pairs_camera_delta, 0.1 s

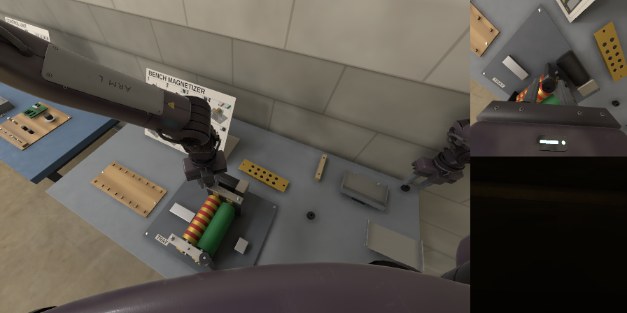R 664 101 711, 0 59 81, 94 27 -20, 39. L -81 81 600, 0 59 81, 96 -22 16, 36. Base. Camera 1511, 0 -59 -81

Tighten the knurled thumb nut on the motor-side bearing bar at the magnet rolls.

R: position x=+0 y=+0 z=+0 | L: position x=+0 y=+0 z=-1 rotation rx=+0.4 ry=-1.2 rz=-1.6 | base forward=+0 left=+0 turn_left=+0.0
